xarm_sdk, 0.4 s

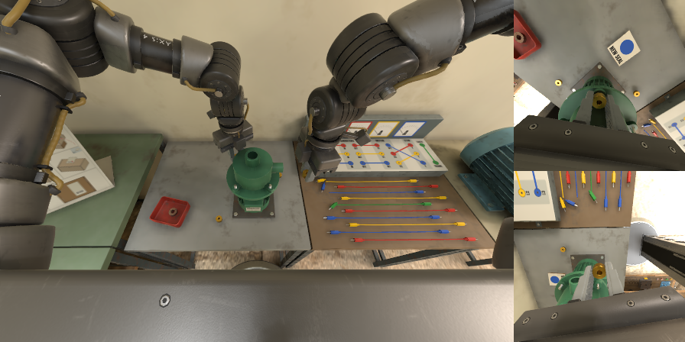R 384 -139 281, 0 -1 -100, -98 -22 0, 22. L 499 68 216, 0 0 -100, 57 -82 0, 22. Base. Head 0 55. Camera 122 -1 667, 57 0 -82, 0 -100 0
right.set_servo_cartesian([384.4, -138.9, 281.3, 180.0, -0.6, -77.4])
right.set_gripper_position(171)
left.set_servo_cartesian([499.0, 67.6, 215.9, 179.9, 0.3, 35.0])
left.set_gripper_position(171)
base.move(0.0, 0.0, 0.0)
head.move(-0.1, 55.0)

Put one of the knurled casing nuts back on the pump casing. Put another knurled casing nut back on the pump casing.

right.set_servo_cartesian([387.3, -64.9, 271.0, 180.2, -0.3, -109.8])
right.set_gripper_position(0)
left.set_servo_cartesian([500.1, 68.6, 215.7, 179.9, 0.2, 35.1])
left.set_gripper_position(0)
base.move(0.1, 0.0, 0.0)
